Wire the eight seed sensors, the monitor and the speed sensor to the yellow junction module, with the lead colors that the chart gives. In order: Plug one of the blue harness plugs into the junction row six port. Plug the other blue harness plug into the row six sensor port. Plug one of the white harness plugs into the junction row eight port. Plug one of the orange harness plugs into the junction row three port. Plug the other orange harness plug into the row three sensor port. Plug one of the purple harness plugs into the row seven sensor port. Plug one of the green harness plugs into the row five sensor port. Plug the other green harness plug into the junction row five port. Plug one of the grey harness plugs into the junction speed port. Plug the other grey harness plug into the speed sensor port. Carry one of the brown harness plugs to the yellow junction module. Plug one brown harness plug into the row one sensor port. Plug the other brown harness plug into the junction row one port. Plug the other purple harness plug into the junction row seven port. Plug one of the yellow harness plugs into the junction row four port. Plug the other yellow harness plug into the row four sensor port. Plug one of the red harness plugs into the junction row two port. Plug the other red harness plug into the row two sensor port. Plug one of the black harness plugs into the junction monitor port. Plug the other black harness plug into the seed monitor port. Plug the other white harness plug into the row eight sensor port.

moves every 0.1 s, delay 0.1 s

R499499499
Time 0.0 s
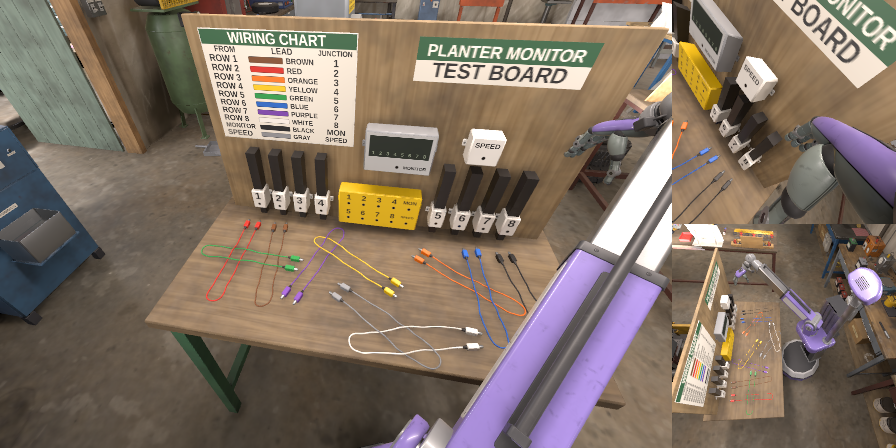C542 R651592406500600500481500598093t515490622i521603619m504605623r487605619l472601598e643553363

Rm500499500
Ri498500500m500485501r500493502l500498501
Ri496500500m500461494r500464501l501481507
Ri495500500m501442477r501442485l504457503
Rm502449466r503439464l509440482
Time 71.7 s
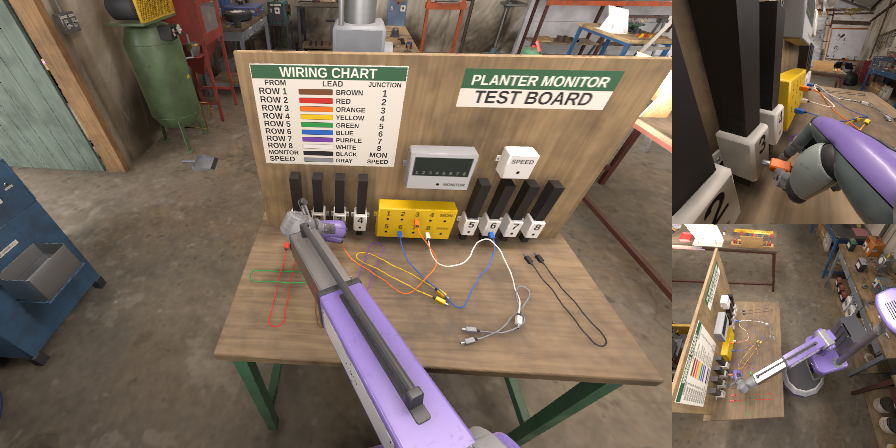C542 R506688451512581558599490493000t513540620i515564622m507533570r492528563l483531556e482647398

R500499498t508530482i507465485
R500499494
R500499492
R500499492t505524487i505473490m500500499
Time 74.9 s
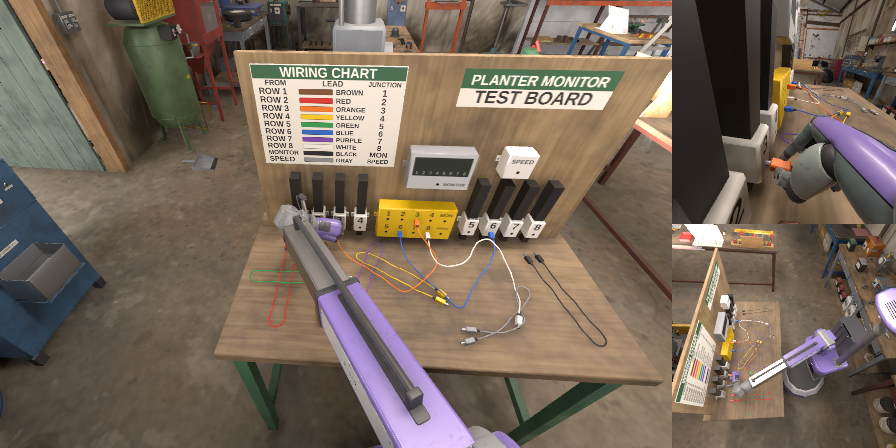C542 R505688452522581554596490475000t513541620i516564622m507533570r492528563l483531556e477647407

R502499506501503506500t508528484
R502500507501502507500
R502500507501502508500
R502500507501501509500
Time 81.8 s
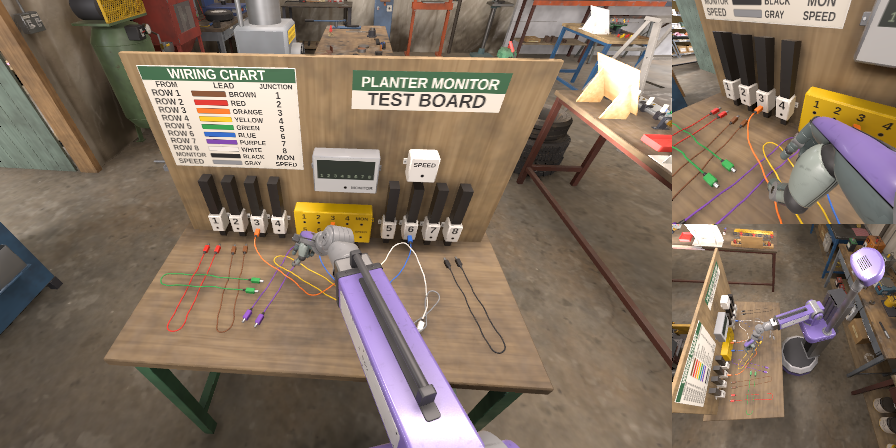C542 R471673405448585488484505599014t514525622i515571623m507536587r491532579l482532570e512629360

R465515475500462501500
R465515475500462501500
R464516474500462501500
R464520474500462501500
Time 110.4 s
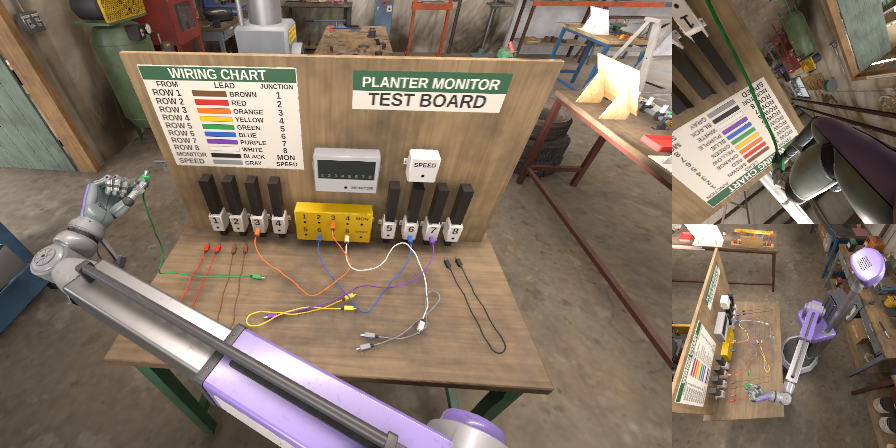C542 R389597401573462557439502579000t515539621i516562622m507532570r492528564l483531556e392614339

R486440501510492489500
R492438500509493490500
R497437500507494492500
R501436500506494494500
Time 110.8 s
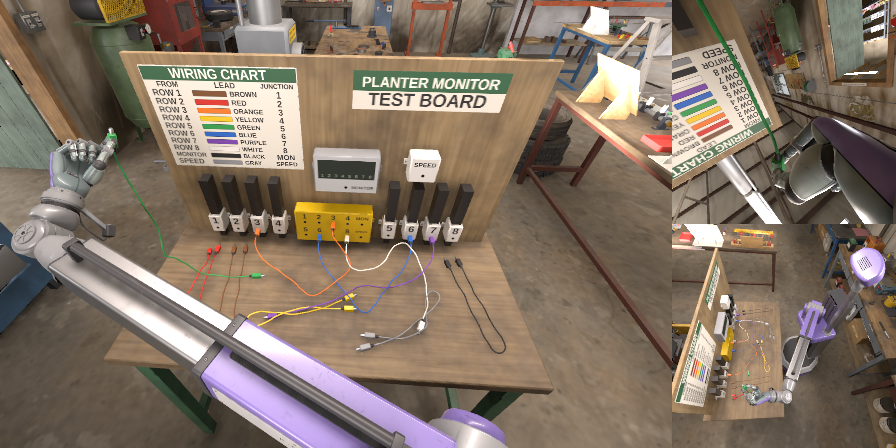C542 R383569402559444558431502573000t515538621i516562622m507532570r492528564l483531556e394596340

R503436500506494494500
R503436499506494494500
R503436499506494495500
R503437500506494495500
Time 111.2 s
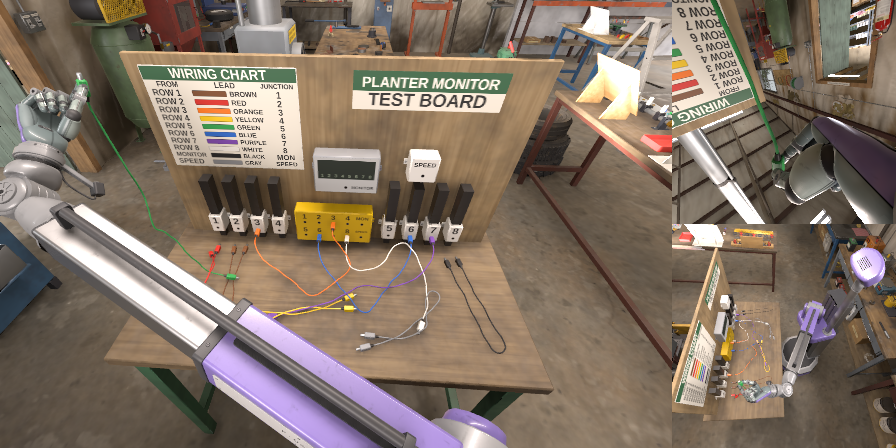C542 R383545402551436558426502568000t515538621i516562622m507532570r492528564l483531556e398582341

R503439500506495495500
R502451499505496496500
R502465499504497497500
R502481500
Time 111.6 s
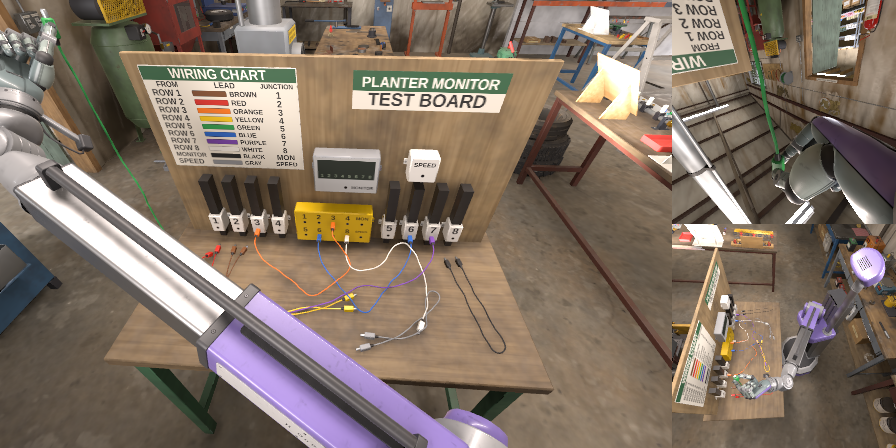C542 R383523402543429556422502563000t515538621i516562622m507532570r492528564l483531556e402564343

R502492500501499499500
hold
hold
hold
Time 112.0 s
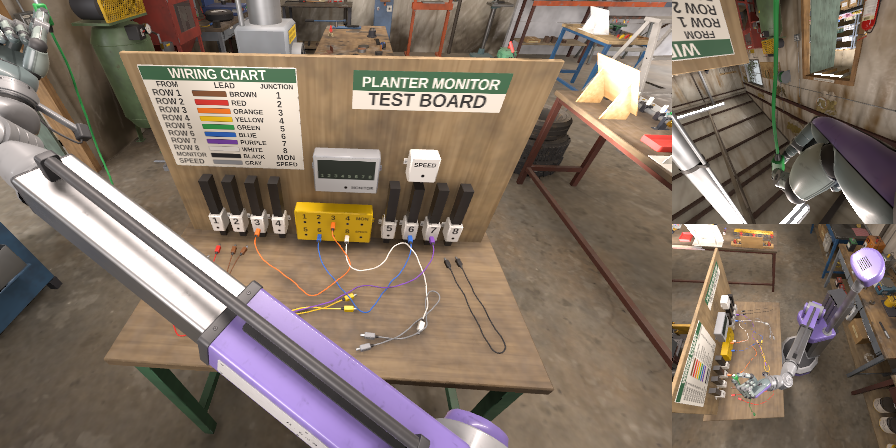C542 R383520402542428556421502562000t515538621i516562622m507532570r492528564l483531556e403561343

hold
hold
R503499500
hold
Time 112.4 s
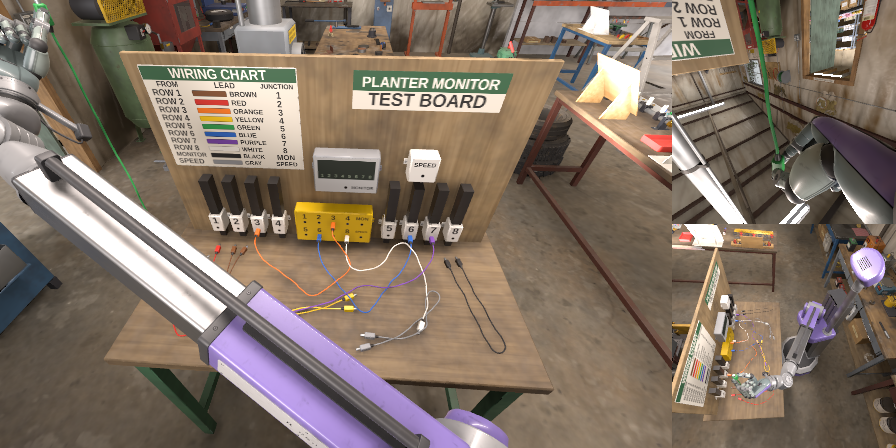C542 R383520402542428556421502562000t515538621i516562622m507532570r492528564l483531556e403561343

hold
Rt504528485i507466484
hold
hold
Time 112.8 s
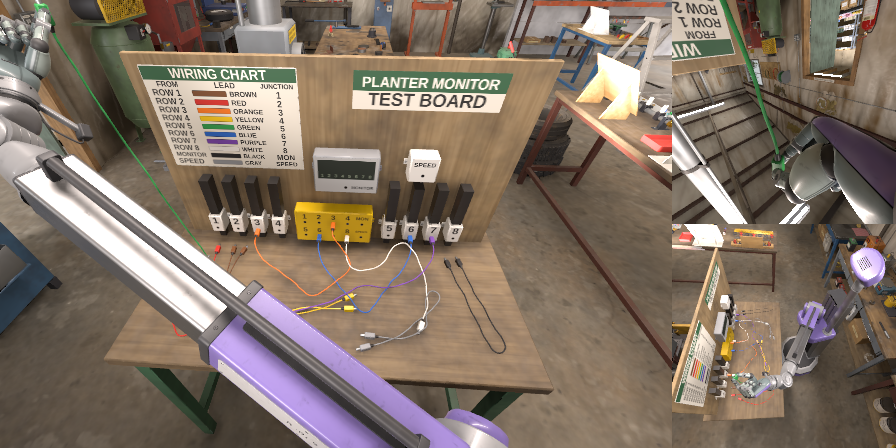C542 R383520402542428556421502562000t515538621i516561622m507532570r492528564l483531556e404561343

hold
hold
hold
hold
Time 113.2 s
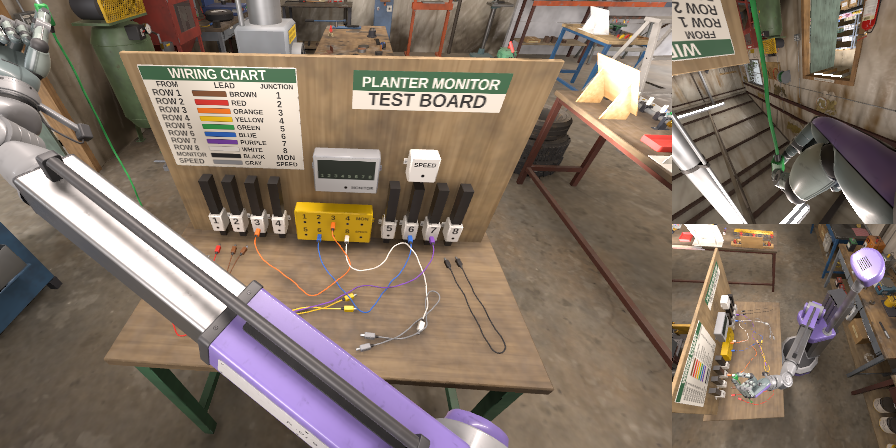C542 R383520402542428556421502562000t515538621i516561622m507532570r492528564l483531556e404561343

hold
hold
hold
hold
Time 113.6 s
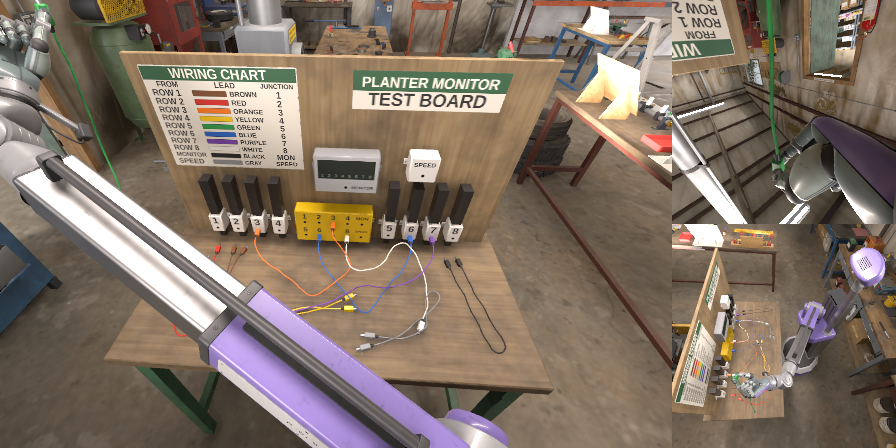C542 R383520402542428556421502562000t515538621i516561622m507532570r492528564l483531556e404561343

hold
hold
hold
hold
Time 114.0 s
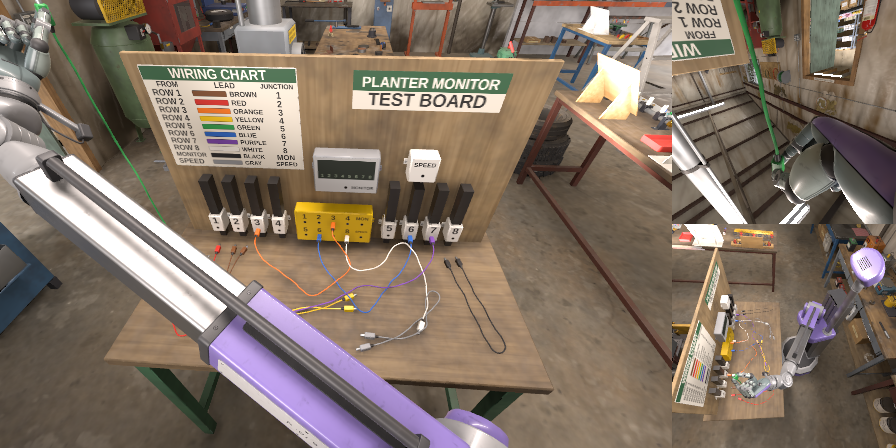C542 R383520402542428556421502562000t515538621i516561622m507532570r492528564l483531556e403561343

hold
hold
hold
hold
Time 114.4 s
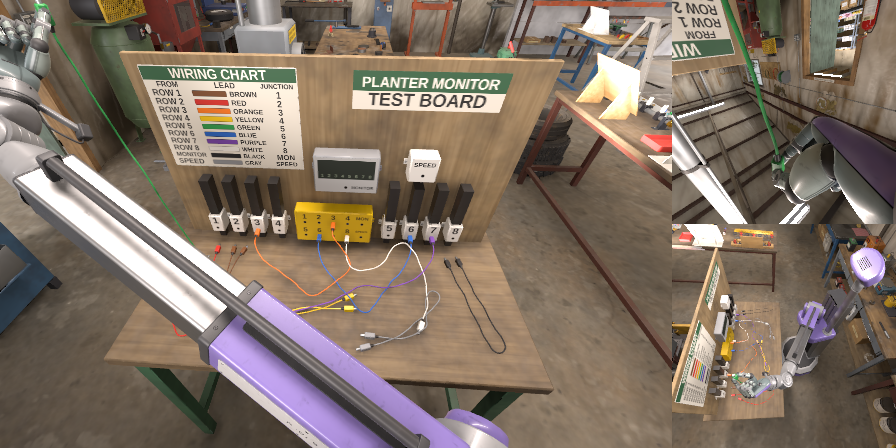C542 R383520402542428556421502562000t515538621i516561622m507532570r492528564l483531556e404561343

hold
hold
hold
hold
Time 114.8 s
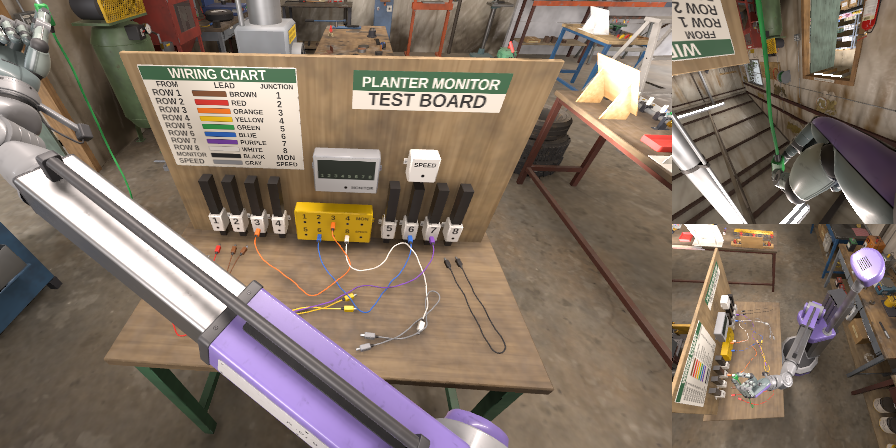C542 R383520402542428556421502562000t515538621i516561622m507532570r492528564l483531556e404561343

hold
hold
hold
hold
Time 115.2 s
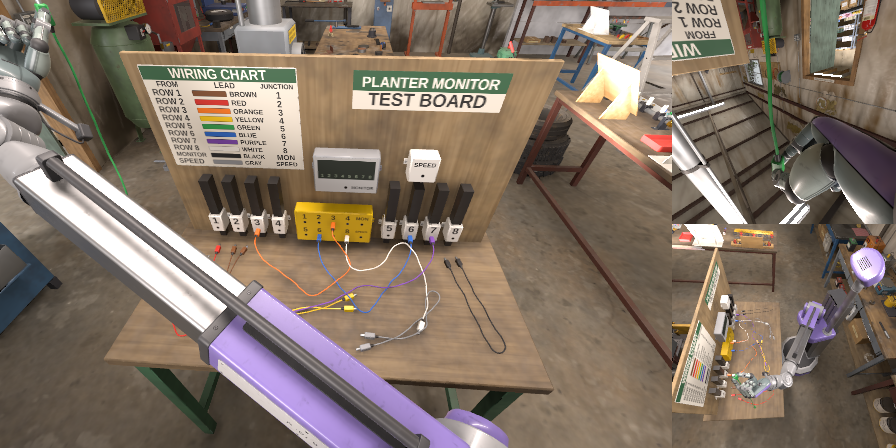C542 R383520402542428556421502562000t515538621i516561622m507532570r492528564l483531556e404561343

hold
hold
hold
hold
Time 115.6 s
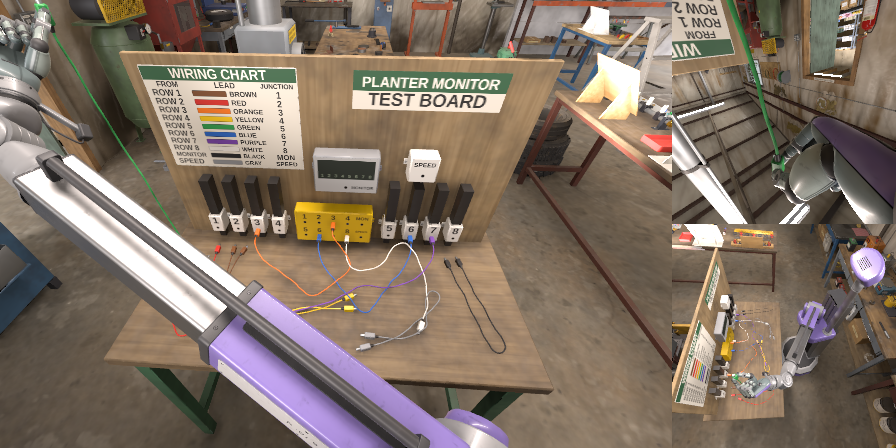C542 R383520402542428556421502562000t515538621i516561622m507532570r492528564l483531556e404561343

hold
hold
Rt504528486i507466484
hold
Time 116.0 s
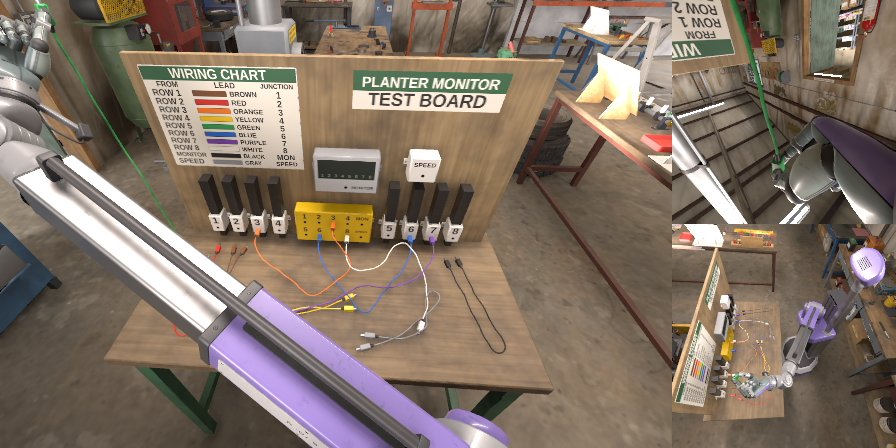C542 R383520402542428556421502562000t515538621i516561622m507532570r492528564l483531556e403561343

hold
hold
hold
Rt504530484
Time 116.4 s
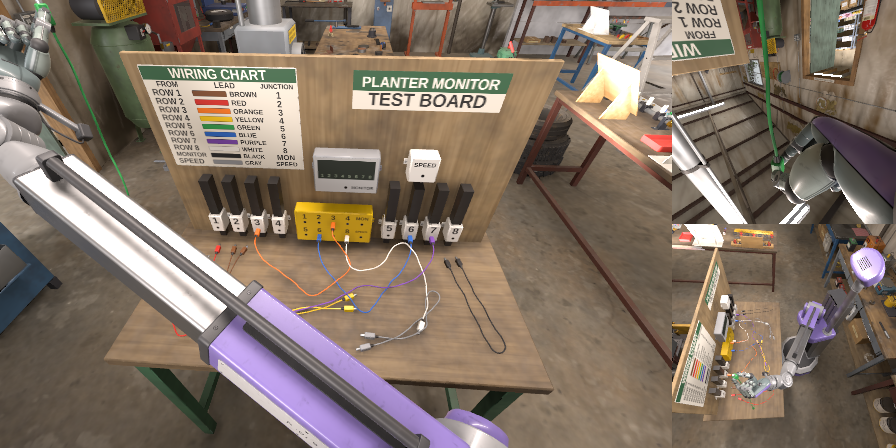C542 R383520402542428556421502562000t515537622i516560622m507532570r492528564l483531556e404561343

hold
hold
hold
hold
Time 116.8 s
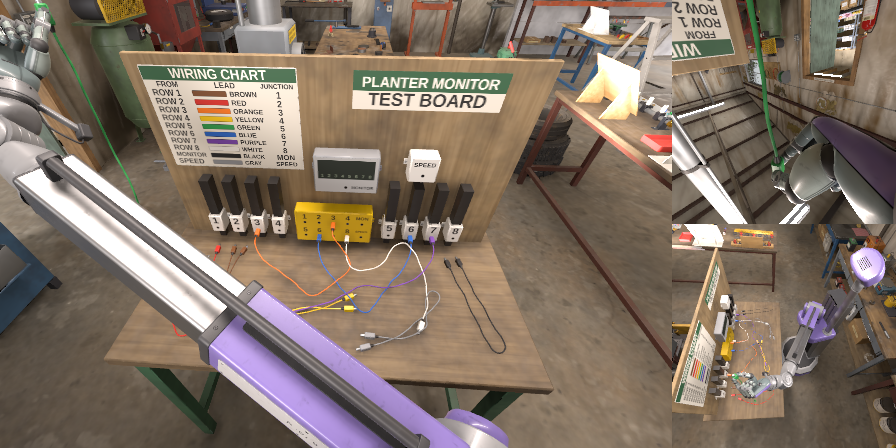C542 R383520402542428556421502562000t514537621i516560622m507532570r492528564l483531556e404561343

hold
hold
hold
hold
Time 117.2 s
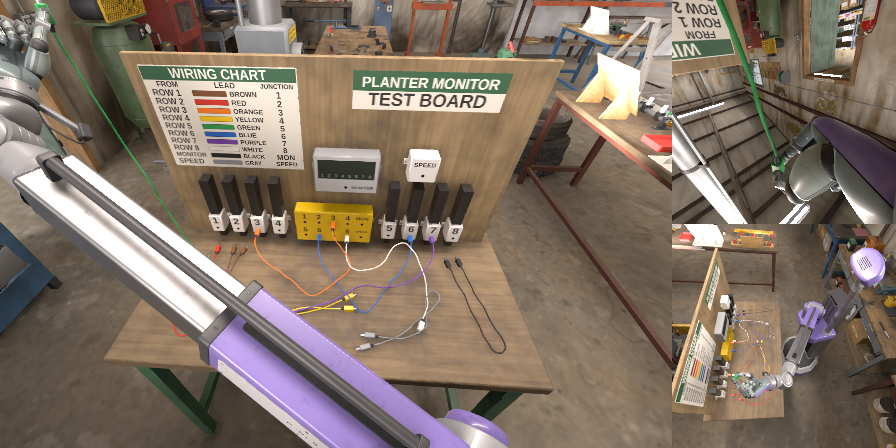C542 R383520402542428556421502562000t514537621i516560622m507532570r492528564l483531556e404561343

hold
hold
hold
hold
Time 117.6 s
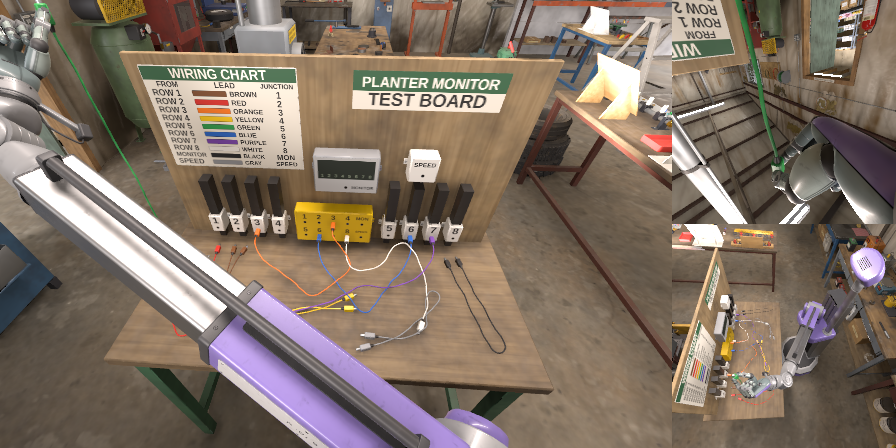C542 R383520402542428556421502562000t514537621i516560622m507532570r492528564l483531556e403561343

Rt506530484
hold
hold
hold
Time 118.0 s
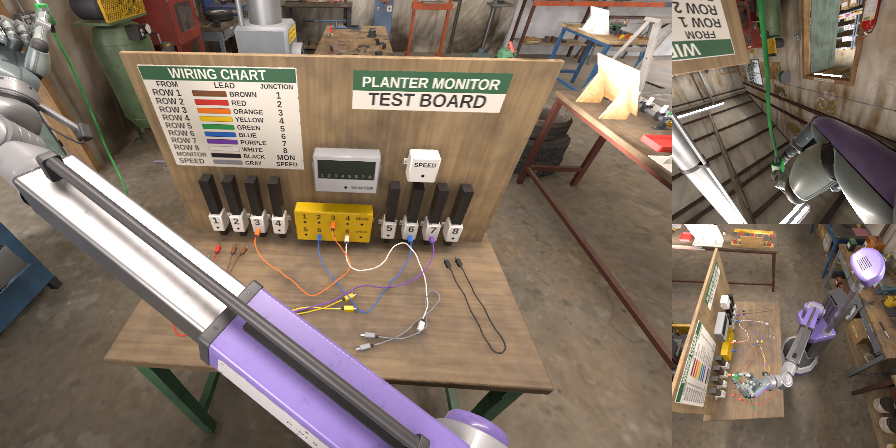C542 R383520402542428556421502562000t515537622i516560622m507532570r492528564l483531556e404561343

hold
hold
hold
hold
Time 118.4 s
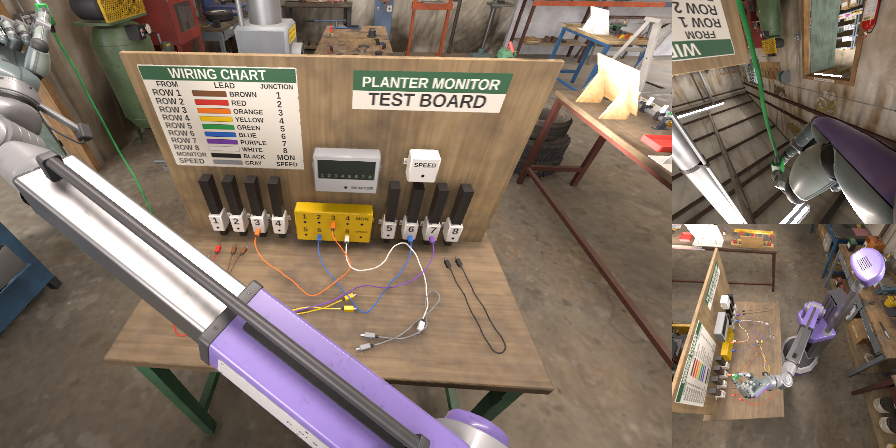C542 R383520402542428556421502562000t515537622i516560622m507532570r492528564l483531556e403561343

hold
hold
hold
hold
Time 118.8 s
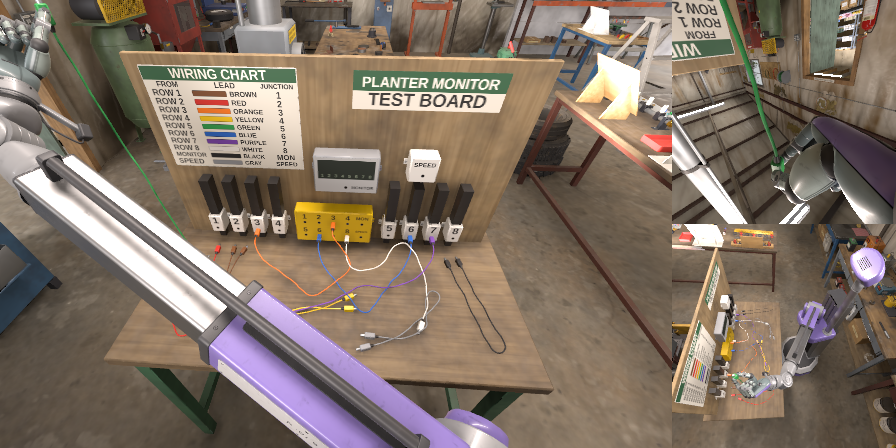C542 R383520402542428556421502562000t515537622i516560622m507532570r492528564l483531556e404561343

hold
hold
hold
hold
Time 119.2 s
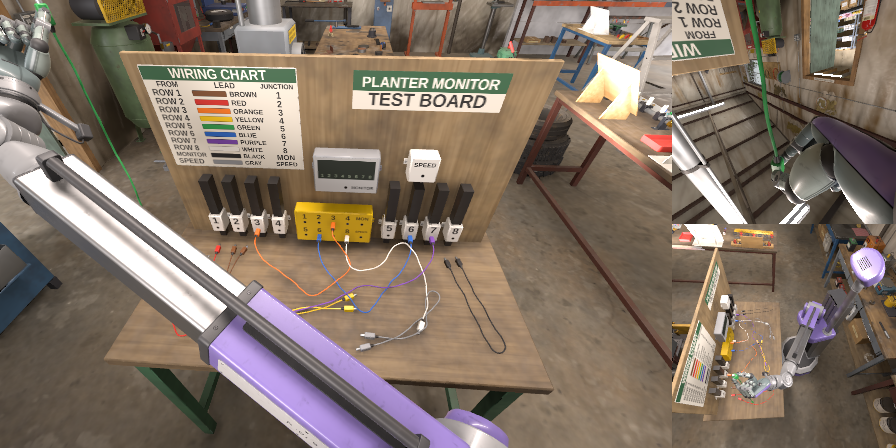C542 R383520402542428556421502562000t515537622i516560622m507532570r492528564l483531556e404561343

hold
hold
hold
hold
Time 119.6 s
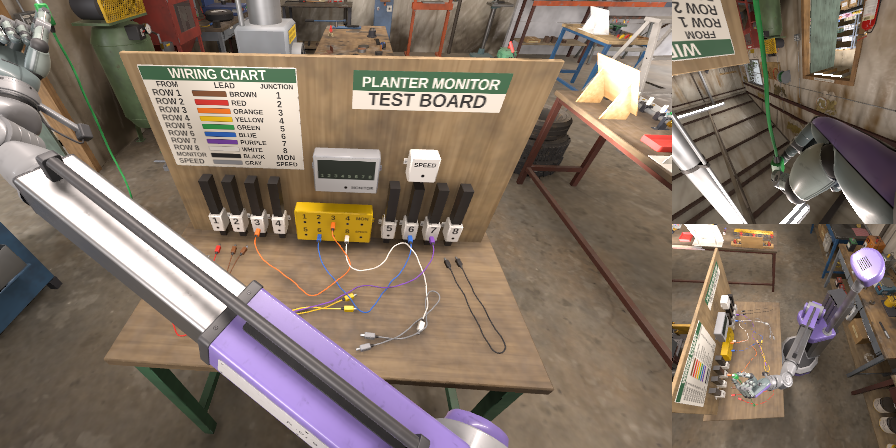C542 R383520402542428556421502562000t515537622i516560622m507532570r492528564l483531556e404561343

hold
hold
hold
hold
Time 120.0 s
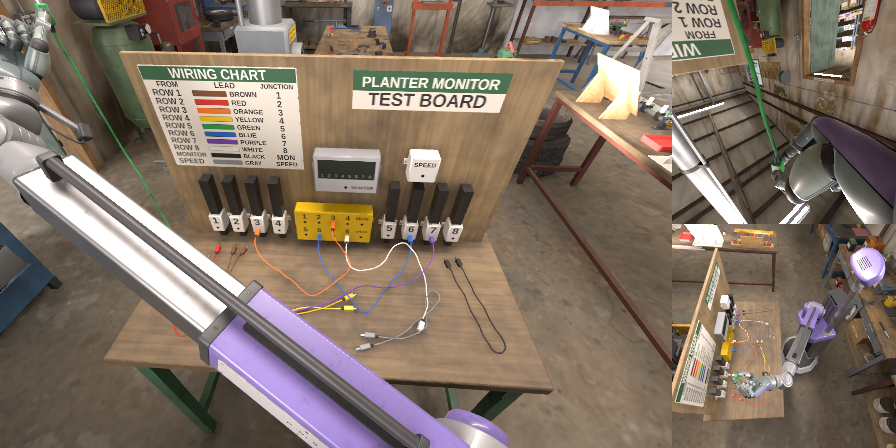C542 R383520402542428556421502562000t515537622i516560622m507532570r492528564l483531556e404561343

hold
hold
hold
hold
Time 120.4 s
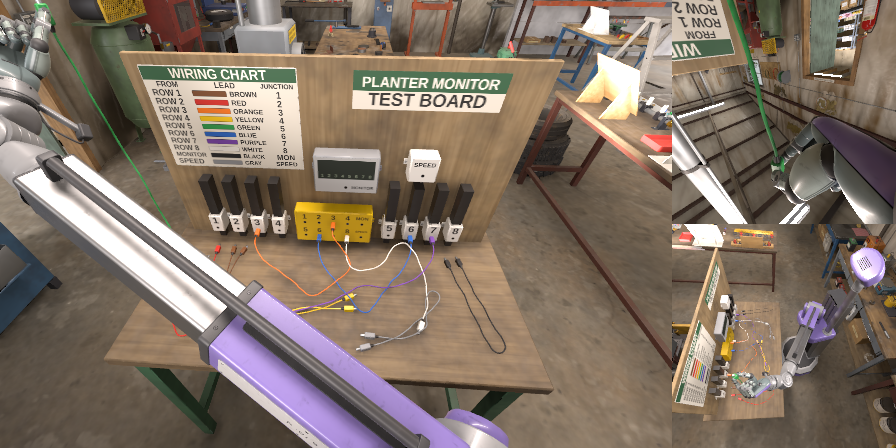C542 R383520402542428556421502562000t515537622i516560622m507532570r492528564l483531556e403561343

hold
hold
hold
hold
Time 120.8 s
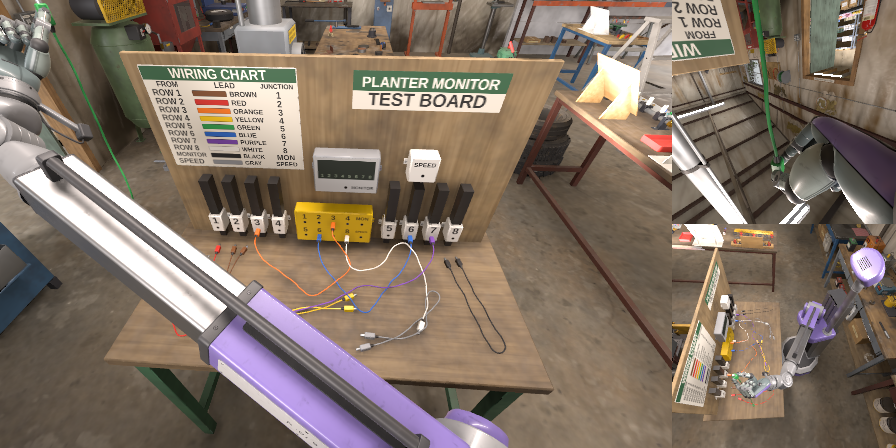C542 R383520402542428556421502562000t515537622i516560622m507532570r492528564l483531556e404561343

hold
hold
hold
hold
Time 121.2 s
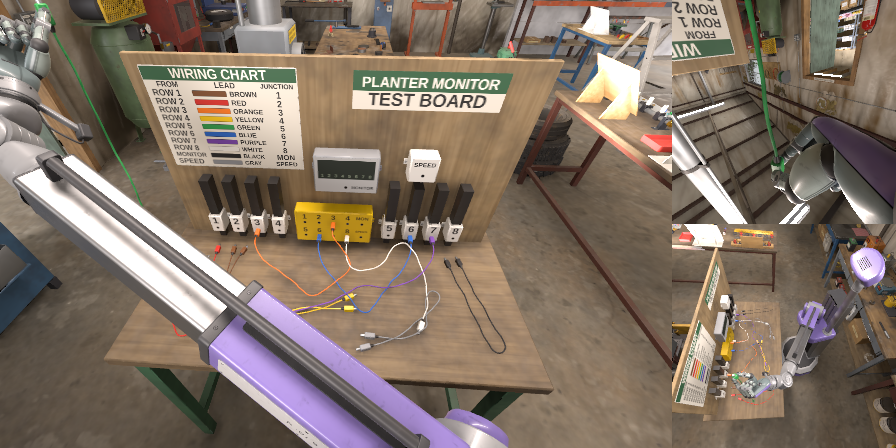C542 R383520402542428556421502562000t515537622i516560622m507532570r492528564l483531556e404561343

hold
hold
hold
hold
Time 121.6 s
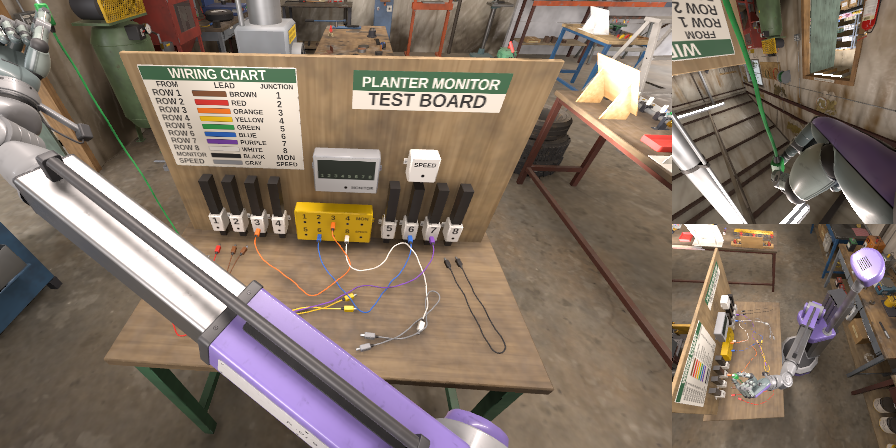C542 R383520402542428556421502562000t515537622i516560622m507532570r492528564l483531556e404561343

hold
hold
Rt507530484
hold
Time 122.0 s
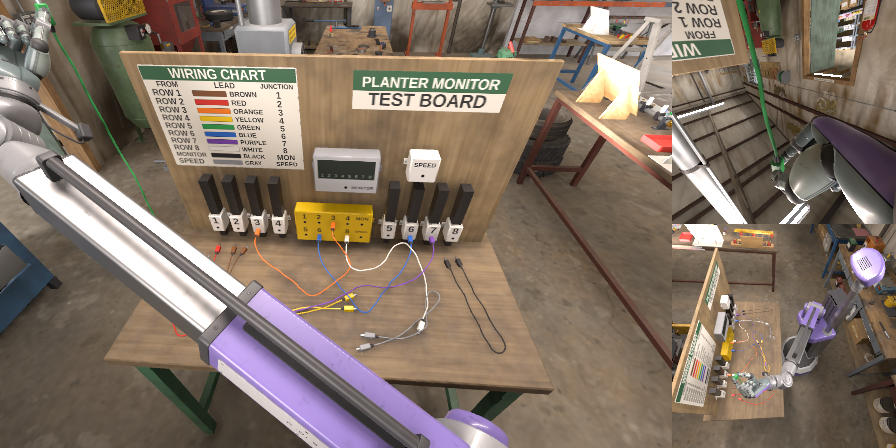C542 R383520402542428556421502562000t515537622i516560622m507532570r492528564l483531556e404561343

hold
hold
hold
hold
